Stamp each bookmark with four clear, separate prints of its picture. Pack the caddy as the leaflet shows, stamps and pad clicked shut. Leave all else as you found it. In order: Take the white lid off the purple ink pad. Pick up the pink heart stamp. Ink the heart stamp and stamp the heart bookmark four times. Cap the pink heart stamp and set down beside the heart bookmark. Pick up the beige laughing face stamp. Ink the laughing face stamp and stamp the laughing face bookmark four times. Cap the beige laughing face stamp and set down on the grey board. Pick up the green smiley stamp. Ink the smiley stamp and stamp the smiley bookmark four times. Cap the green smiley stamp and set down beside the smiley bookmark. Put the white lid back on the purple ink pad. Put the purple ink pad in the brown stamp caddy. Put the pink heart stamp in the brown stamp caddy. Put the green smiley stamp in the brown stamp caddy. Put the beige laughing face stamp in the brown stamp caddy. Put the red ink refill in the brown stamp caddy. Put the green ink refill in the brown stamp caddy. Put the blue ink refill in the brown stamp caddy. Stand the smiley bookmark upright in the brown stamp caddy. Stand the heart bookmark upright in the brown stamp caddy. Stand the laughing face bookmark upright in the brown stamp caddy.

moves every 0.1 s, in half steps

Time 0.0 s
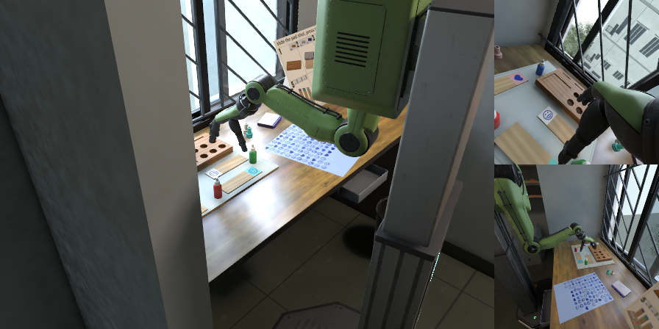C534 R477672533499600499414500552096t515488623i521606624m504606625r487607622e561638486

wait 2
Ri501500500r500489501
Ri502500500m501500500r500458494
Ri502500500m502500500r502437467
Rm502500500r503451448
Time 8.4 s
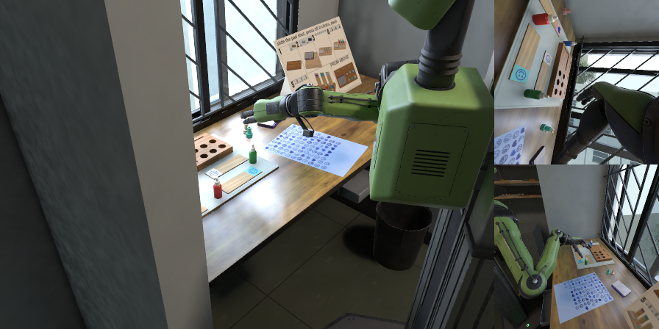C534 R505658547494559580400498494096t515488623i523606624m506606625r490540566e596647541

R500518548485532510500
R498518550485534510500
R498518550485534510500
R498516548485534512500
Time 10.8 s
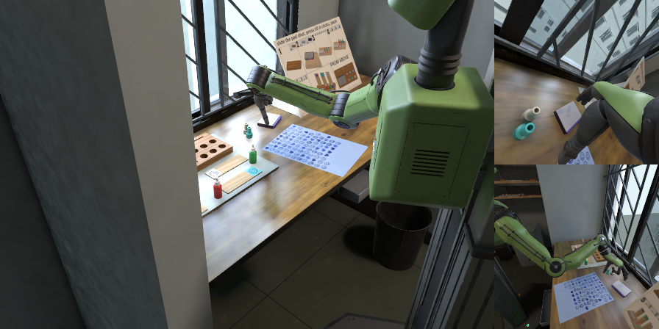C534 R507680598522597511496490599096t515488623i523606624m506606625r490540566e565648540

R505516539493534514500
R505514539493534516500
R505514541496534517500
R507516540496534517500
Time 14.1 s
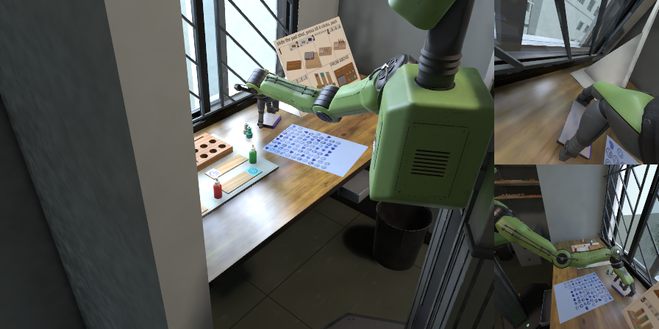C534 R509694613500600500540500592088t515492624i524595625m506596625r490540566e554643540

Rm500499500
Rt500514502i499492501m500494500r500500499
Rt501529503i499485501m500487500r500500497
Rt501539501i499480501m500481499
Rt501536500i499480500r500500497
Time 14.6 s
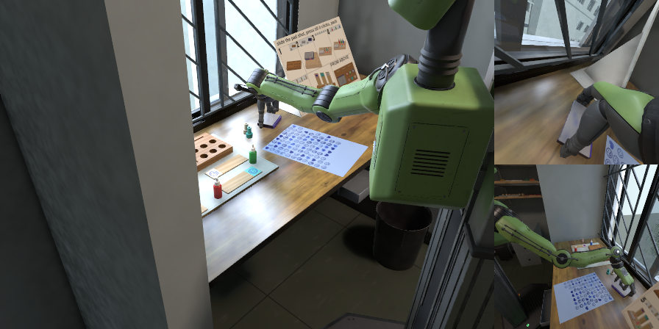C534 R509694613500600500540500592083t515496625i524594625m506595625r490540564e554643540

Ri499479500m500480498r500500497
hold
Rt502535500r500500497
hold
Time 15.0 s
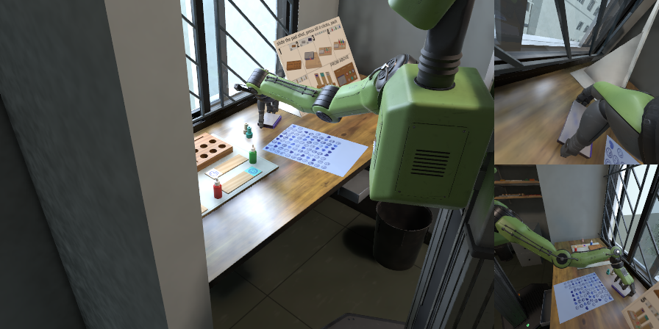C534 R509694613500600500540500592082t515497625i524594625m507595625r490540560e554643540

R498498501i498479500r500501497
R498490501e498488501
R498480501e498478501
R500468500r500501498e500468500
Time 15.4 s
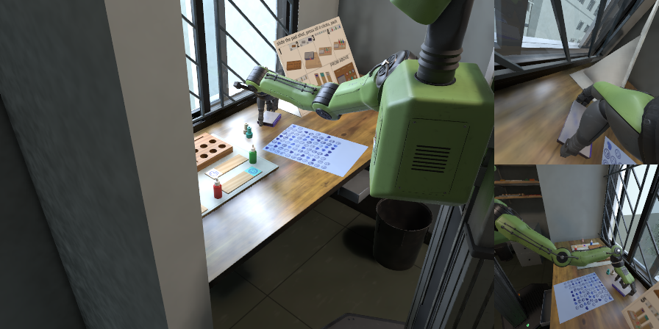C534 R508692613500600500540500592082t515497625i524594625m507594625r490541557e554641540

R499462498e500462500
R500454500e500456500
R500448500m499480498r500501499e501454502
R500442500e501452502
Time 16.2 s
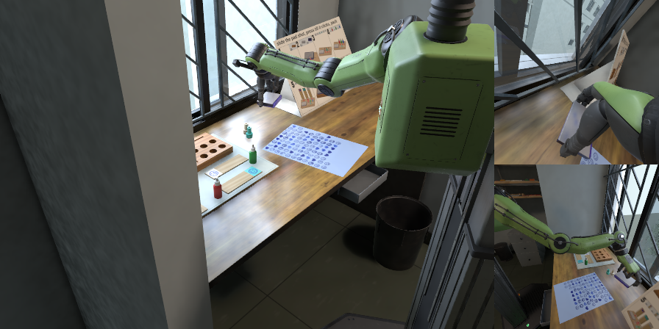C534 R508671613500600500540500591082t515497625i524594625m506594625r490543555e554622540

R499452498e500454500
R499450498e500454500
R502452499e500454500
R502450499e500454500
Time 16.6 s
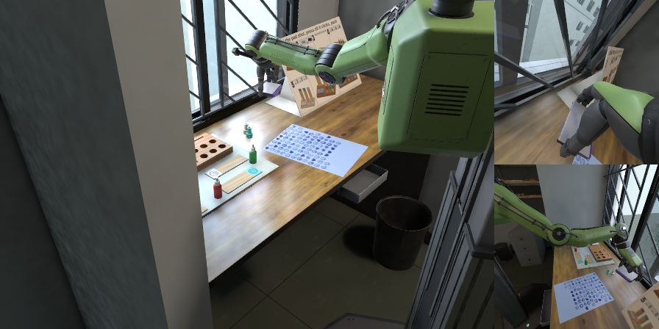C534 R508661613500600500540500591082t515497625i524594625m506594625r490543555e554613540

R502450499e500452500
R500450500e500454500
R500454500e500454500
R500454500e500454500
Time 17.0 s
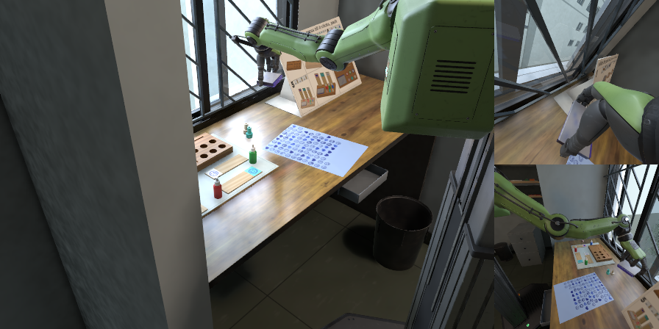C534 R508651613500600500540500592082t515497625i524594625m506594625r490543555e554603540

R501454497e500454500
R501450497e502454499
R501450497t500535500i499479500e500454500
R500450500e500452500
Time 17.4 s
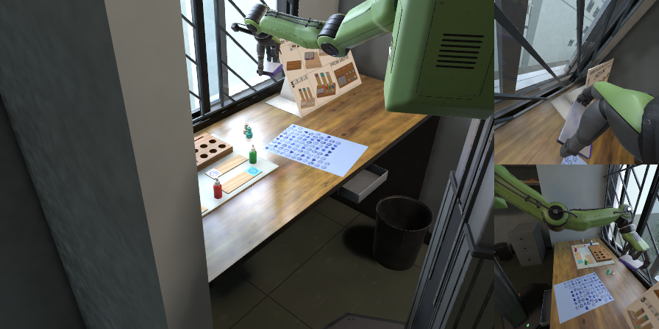C534 R508642613500600500540500591082t515497625i524594625m506594625r490543555e554593540

R500450500e500452500
R500452500e500454500
R502454499e500454500
R502452499e500454500
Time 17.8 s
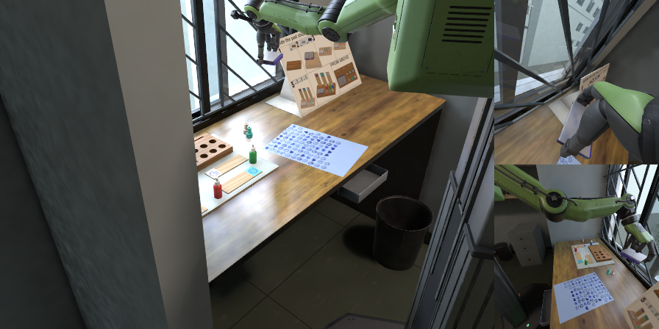C534 R508632613500600500540500591082t515497625i524594625m506594625r490543555e554583540

R502450499e500454500
R499452498e500454500
R499458498e500456500
R499468498e499460498
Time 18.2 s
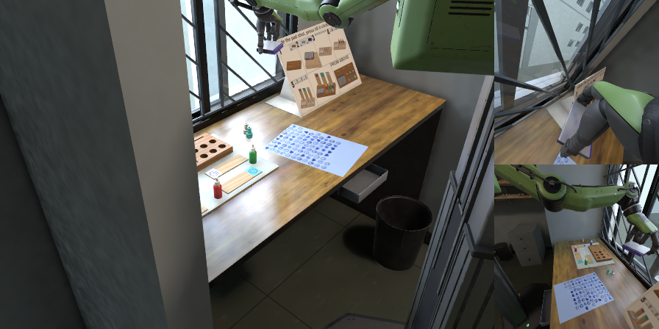C534 R508623613500600500540500592082t515497625i524594625m506594625r490543555e554573540

R502478499e502472499
R502486499e502486499
hold
hold
hold
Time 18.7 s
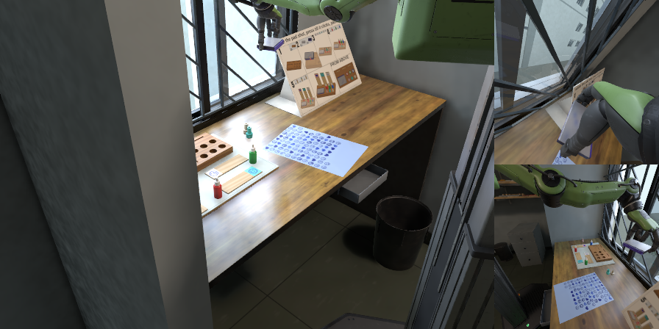C534 R508621613500600500540500592082t515497625i524594625m506594625r490543555e554569540

hold
R517510483498506494500
R535526463497512488500
R553542444498516484500
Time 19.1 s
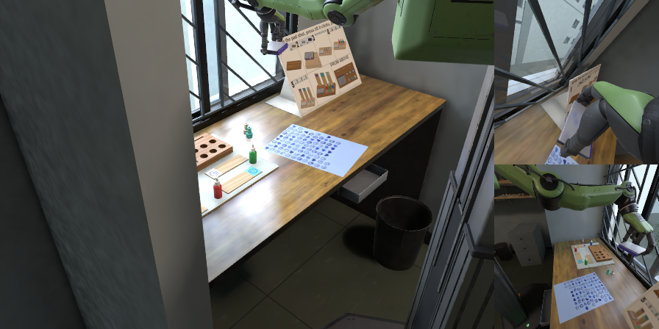C534 R513624608505600499545499589082t515497625i524594625m506594625r490543555e556572539

R560546435500518483500
R567550430502516484500
R566548428505512485500
R566548428506508487500
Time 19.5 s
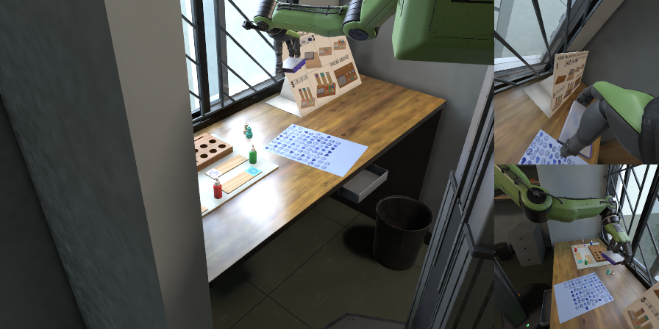C534 R527634594516599500553491584082t515497625i524594625m506594625r490543555e568580535

R567548426506504489500
R567550426506502493500
R567550426507500497500
R567548426
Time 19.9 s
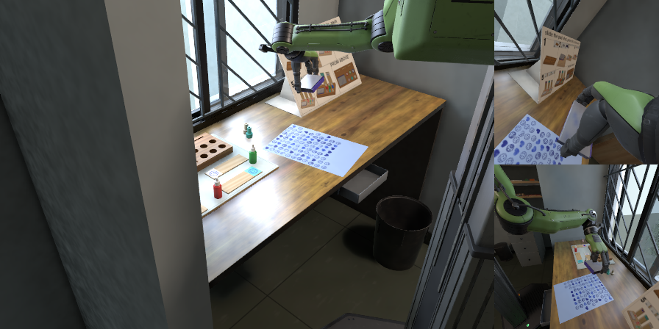C534 R541644580519598506553485583082t515497625i524594625m506594625r490543555e585587530

R569548425503500503500
R568548428502500506500
R568548428500502506500
R568548428498506507500
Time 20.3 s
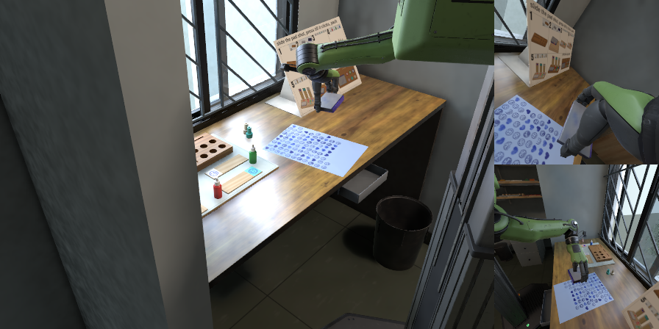C534 R556654565516599507555485583082t515497625i524594625m506594625r490543555e601588524

R570548427497508510500t501534500
R571548429497510510500
R571548431496514510500
R571548429496518510500
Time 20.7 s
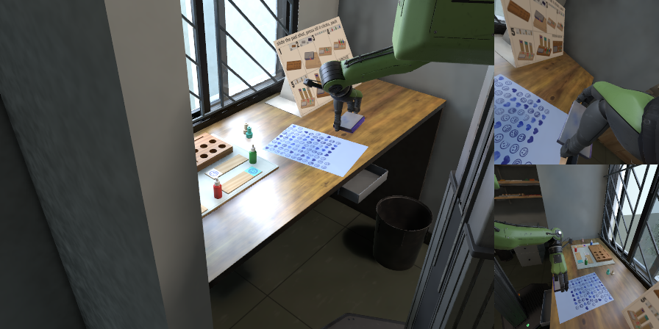C534 R570664551509600504562491578082t515496625i524593625m506594625r490543555e615588517

R573548430496522510500
R573548430497526510500
R573548430497528508500
R571548431496530506500
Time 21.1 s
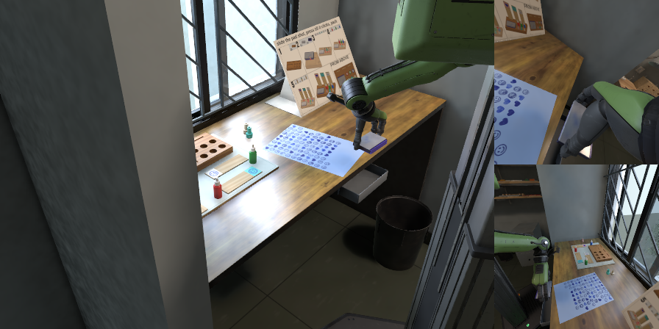C534 R585673536503600501576497565082t515496625i524593625m506594625r490543555e625588508

R570548431498530505500
R564542438500528504500
R553534449499524503500
R531520469500514500500
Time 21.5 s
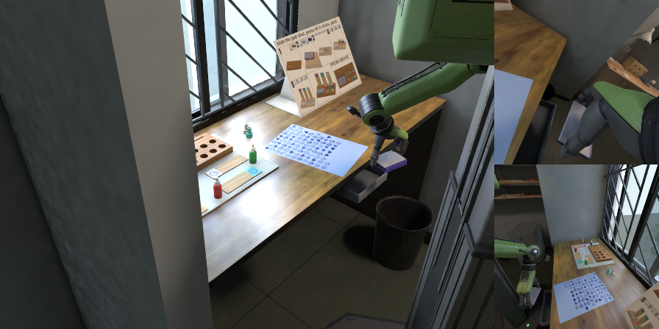C534 R597682525500600500587500550082t515496625i524593625m506594625r490543555e630588498

hold
hold
R499500498500500500500
R499500498
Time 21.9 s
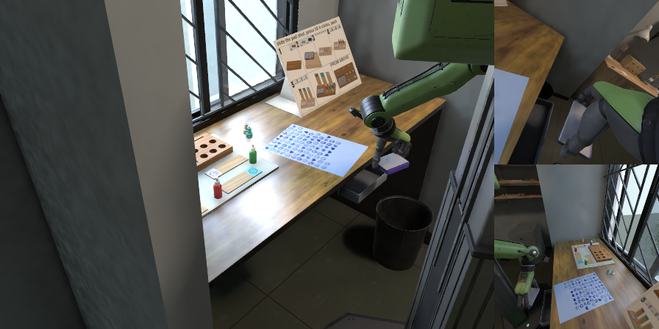C534 R598682524500600500587500549082t515496625i524593625m506594625r490543555e631588497

hold
B500500504
B500500511
B501500520
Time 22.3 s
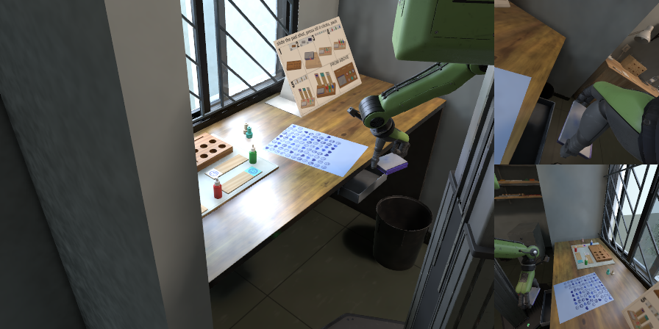C534 R596682524500600500586500551082t515496625i524593625m506594625r490543555e630588498

B502500528
B503500537
B503500545
R498500501 B503500552
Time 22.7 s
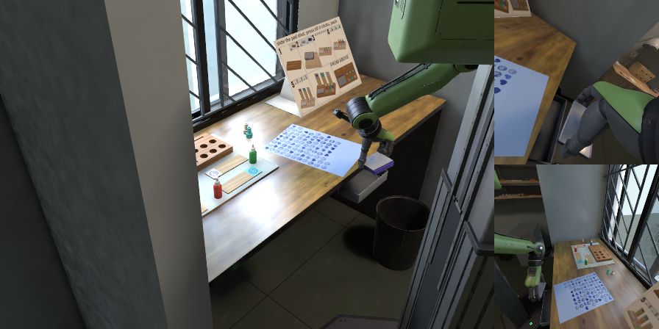C534 R586682525500600500581500558082t515496625i524593625m506594625r490543555e622588501

B504500559
B504500565
R497498499 B505500571
B505500575
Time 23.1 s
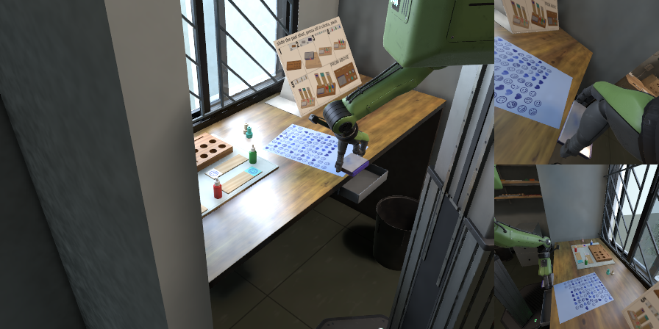C534 R565682522500600500568500573082t515496625i524593625m506594625r490543555e607588506

B506500580
B506500584
B507500587
B507500590
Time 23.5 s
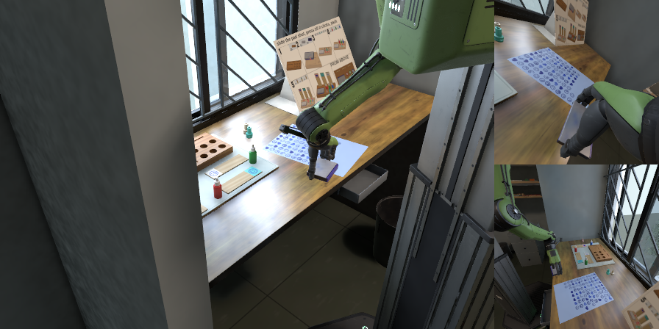C534 R542682514500600500549500587082t515496625i524593625m506594625r490543555e587588508

B507500592
B506500592
B507500591
B507500589
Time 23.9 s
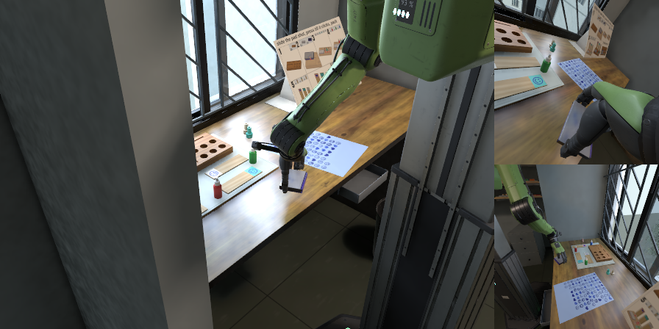C534 R519682500500600500526500597082t515496625i524593625m506594625r490543555e564588505

B507500588
B506500585
B506500581
B506500576
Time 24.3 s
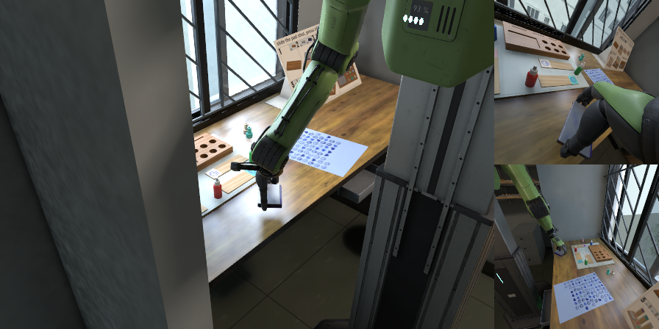C534 R504682484500600500505500600082t515496625i524593625m506594625r490543555e545588497

B505500571
B505500565
B505500559
B504499551
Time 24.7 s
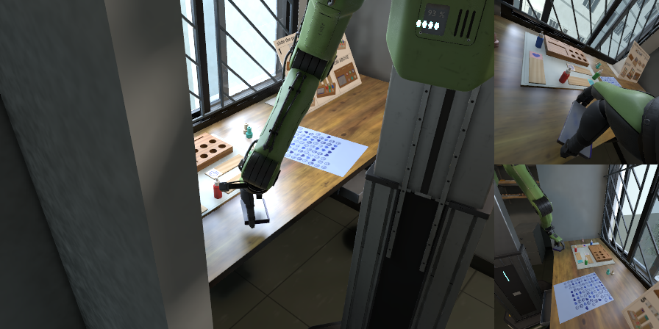C534 R493682465500600500485500599082t515496625i524593625m506594625r490543555e531588488

B503499544
R503500501 B503499535
B503499527
B502499519
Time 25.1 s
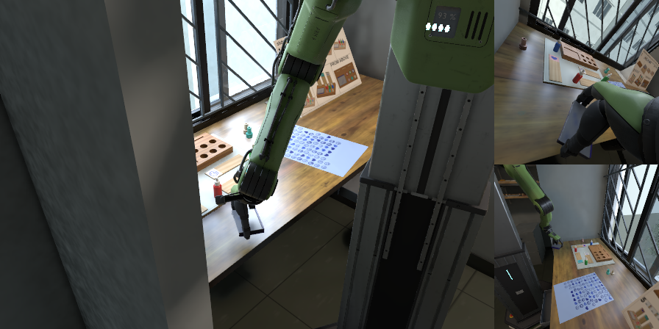C534 R489682456500600500476500597082t515496625i524593625m506594625r490543555e524588482

B501499510
R501500502 B498499501
B489499491
B475500481
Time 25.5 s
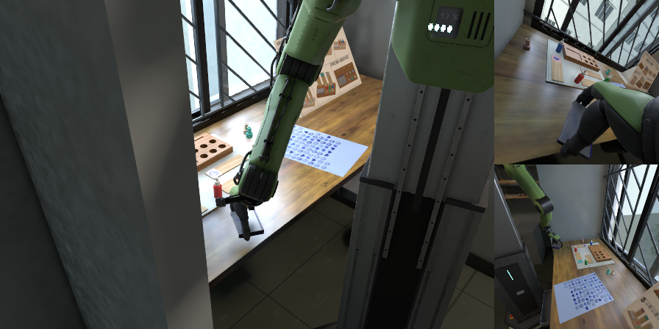C534 R489682457500600501474500597082t515496625i524593625m506594625r490543555e523588482

B461501467
R506500509 B450502456
Rt502533500m500481499 B442503452
B436504449
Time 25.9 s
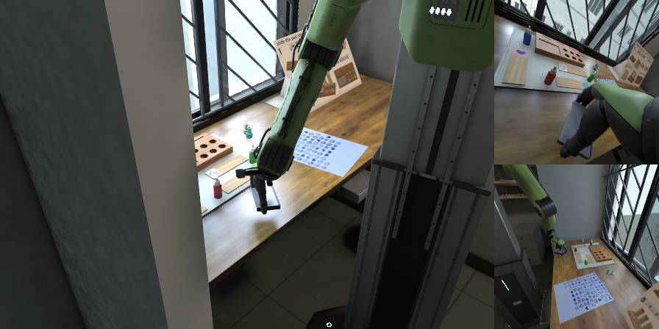C534 R501682481500600500482500598082t515496625i524593625m506594625r490543555e537588503

R502498499 B433504448
B434504450
B437504453
B444504458
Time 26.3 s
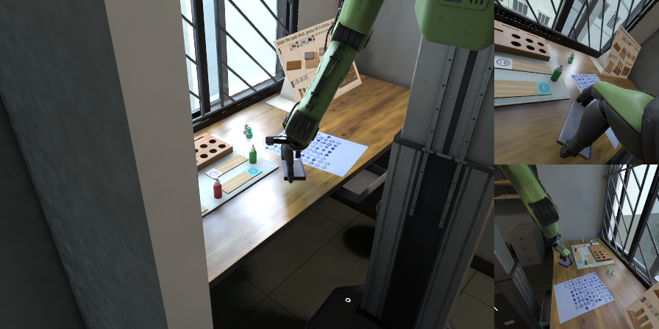C534 R525682518500600500497500600082t515496625i524593625m506593626r490543555e561588531

B452504466
B464503476
B477502487
R495500493
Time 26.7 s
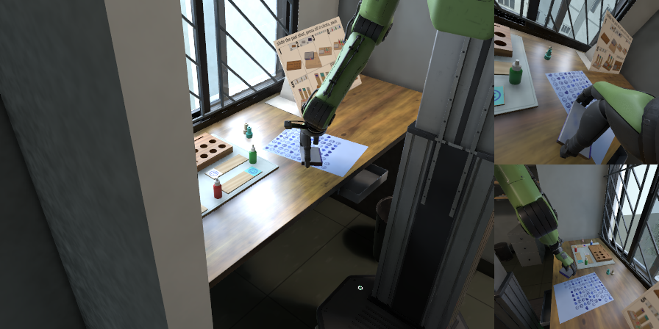C534 R537682533500600500503500600082t515496625i524593625m506593626r490543555e577588547

hold
hold
hold
hold
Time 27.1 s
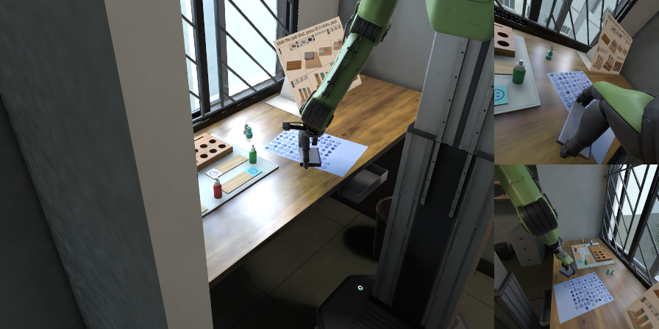C534 R536682532500600500503500600082t515496625i524593625m506593626r490543555e576588546

B500500500
R500500500
hold
hold
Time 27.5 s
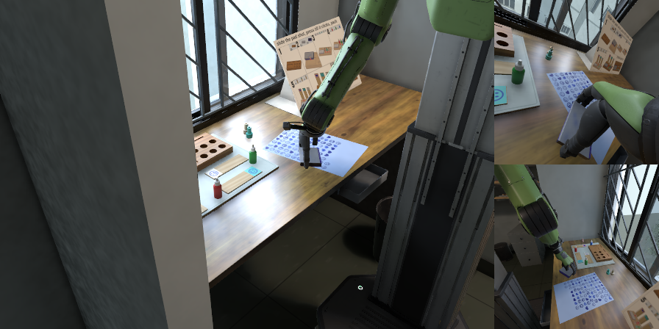C534 R536682532500600500503500600082t515496625i524593625m506593626r490543555e576588546

hold
hold
R485510506500496500500
R466524511500492500500
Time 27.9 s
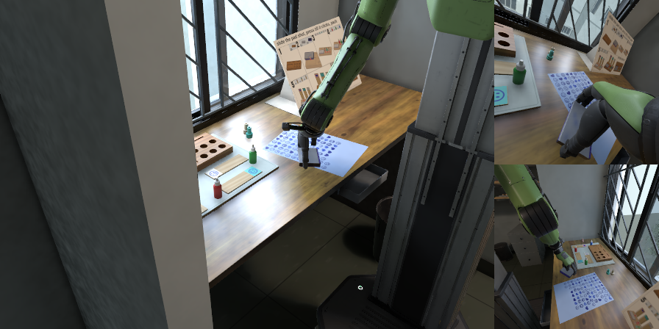C534 R534683533500600500501500600082t515496625i524593625m506593626r490543555e576589546

R452534515500490500500
R448534516500490500500
R457528515500492500500
R468520513500494500500
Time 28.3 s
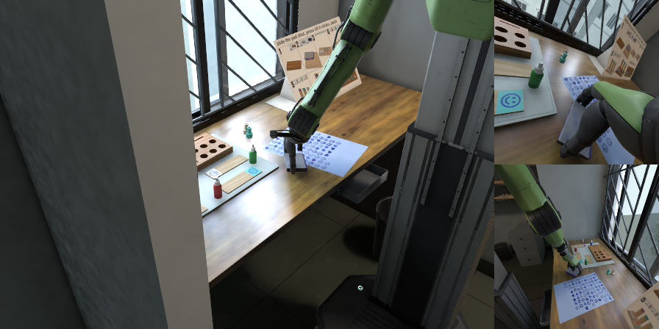C534 R525690536500600500495500600082t515496625i524593625m506593626r490543555e570591543

R483510507
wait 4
R500500500
hold
hold
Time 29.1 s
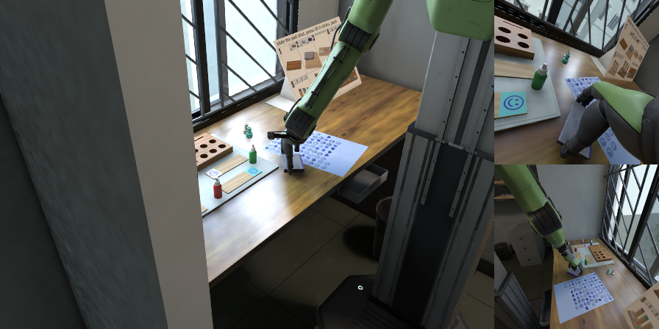C534 R523691537500600500494500600082t515496625i524593625m506593626r490543555e568592542

R501512502500502500500t500534500
R498522505500504500500
R480518504500500500500
R465504499499494503500
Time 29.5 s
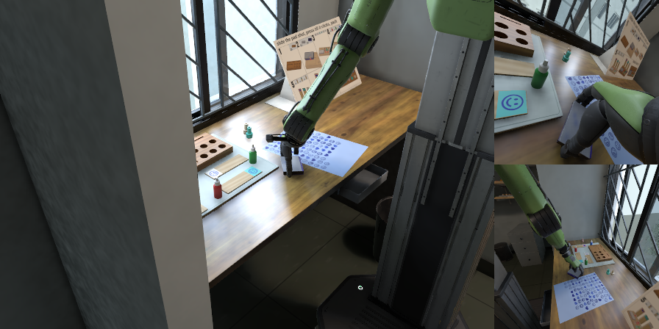C534 R522694537500600501495499600082t514496625i524593625m506593626r490543555e567594540

R464490497499500509500
R478482498499508513500
R487488499499506509500t507535501i499481500
R503504501499498498500
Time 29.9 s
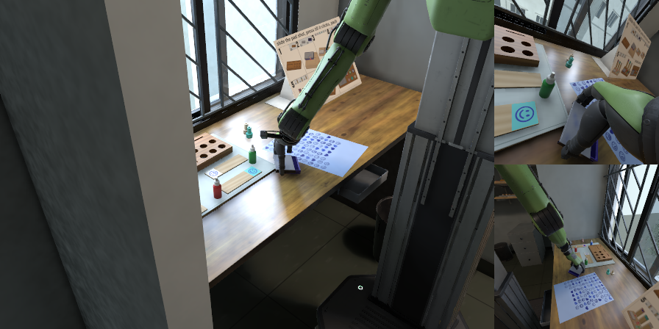C534 R517692537494600500497500600082t514495624i524592626m506593626r490543555e565593540

hold
hold
R502504499
R502504499t500535500m499483498
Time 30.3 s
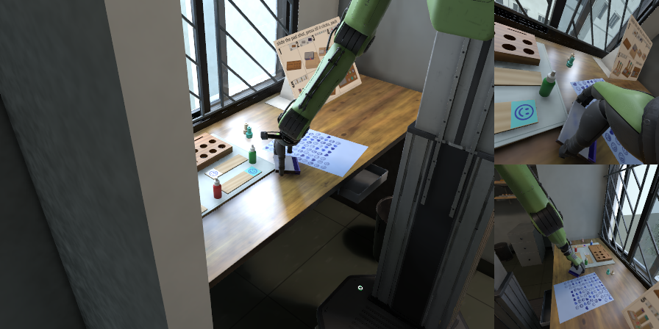C534 R517692537496600500495500600082t517495625i524592626m506592626r490543555e565593540

hold
R500504500500502500500
R497506499501504502500
R493506498t499535500
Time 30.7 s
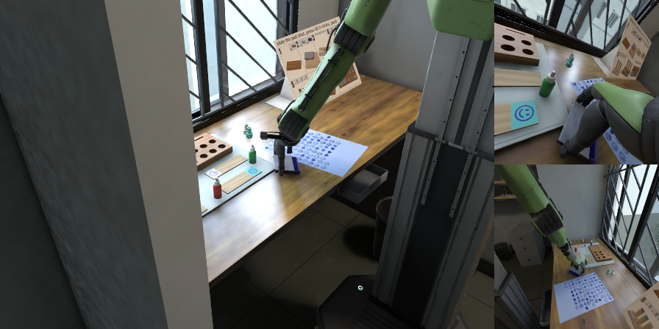C534 R517692537495600500497500600082t516495624i524592626m506593626r490543555e564593540

R488506498498500501500
R485506500498498501500
R482506498500496500500
R478504498500496500500t505535501
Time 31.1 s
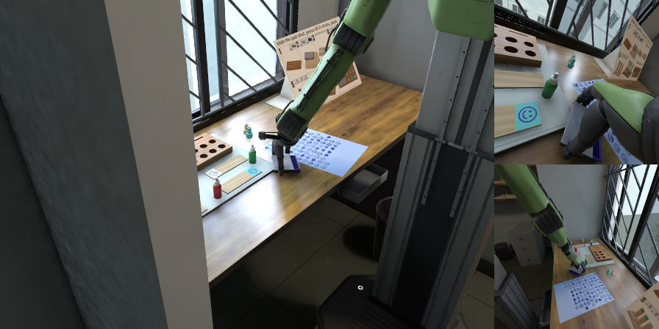C534 R515692537495600500495500600082t511496624i523592626m506593626r490543555e564593539

R475504497500496500500
R480504497498496501500
R484502498498496501500
Rt506535501
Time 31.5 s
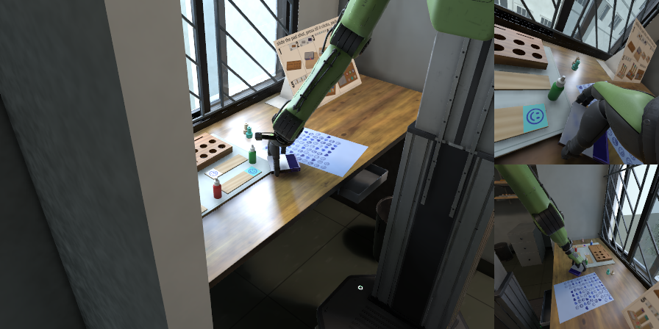C534 R512692536495600500493500600082t513495624i524592626m506593625r490543555e562594539

R491502499
hold
hold
R496502500499498498500
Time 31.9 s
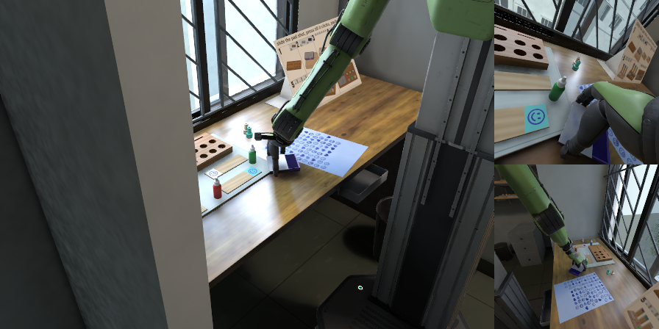C534 R512693536495600500492500600082t514495624i524592626m506593625r490543555e562594539

R497502497500494496500
R497502497500494496500
R499502496500494496500
R500500496500494496500
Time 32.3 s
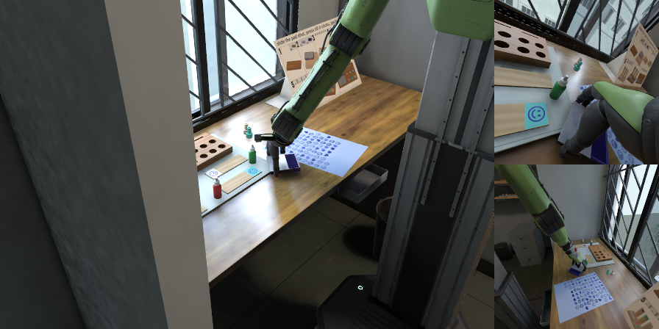C534 R512693536499600501488499599082t516495625i523592626m506593625r490543555e561594538

R503494497499494496500
R507484497499492498500t501535501
R514472499500492500500
R520458496500490500500
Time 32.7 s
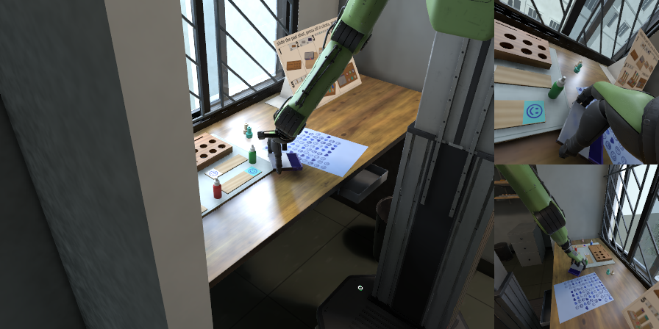C534 R514688536500600500483500599082t516495625i524592626m506593625r490543555e563592541

R520450492498488501500
R511460485497484499500t500535500
R500478478496480495500
R490490463493474492500
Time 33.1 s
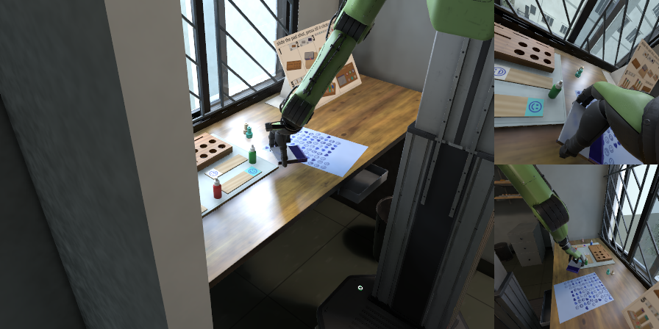C534 R516681532502600498471502596082t516496625i524592626m506593626r490543555e565587548

R485492452490468491500
R482490445490464491500
R482488443489464494500t499535500
R482488445489464494500
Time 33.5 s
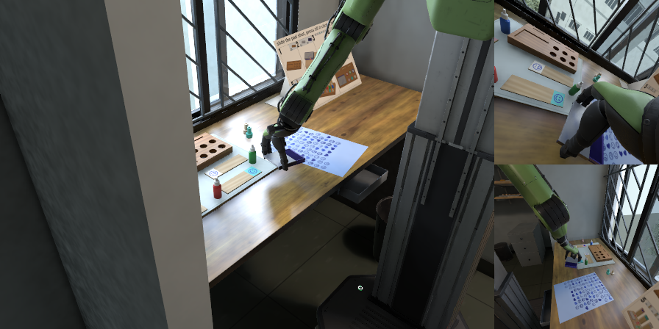C534 R513679521509599492449511585082t515496625i524592626m506593626r490543555e564587548

R484488444491462495500
R487486445491462495500
R490484444491462495500
R493484445494462496500
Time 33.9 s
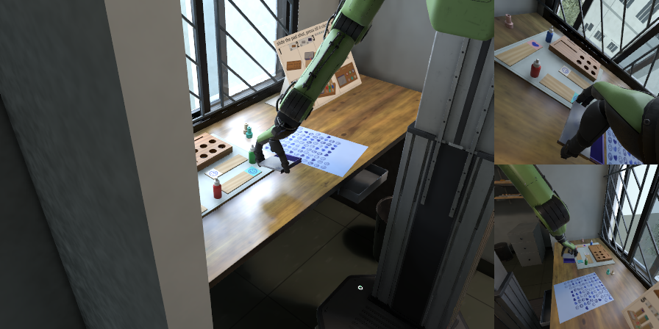C534 R510676510515598490428518567082t514496624i524592626m506593626r490543555e563587547

R496484446494462496500
R498484447494462496500
R501484448497462497500t502535500m500482498
R501484448495462498500
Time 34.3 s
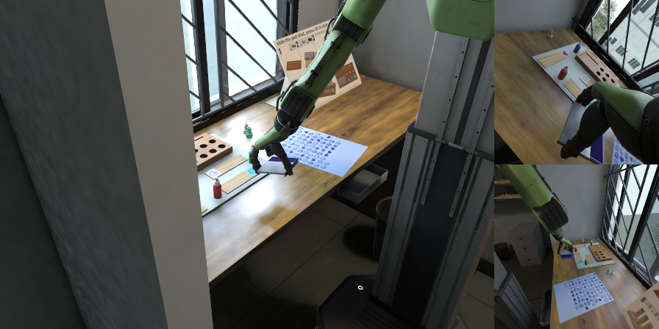C534 R510673500520598492415521548082t514496624i524592626m506593626r490543555e564589545

R501482448496462500500
R503480449496462500500
R505478448496462501500
R507480448496462501500
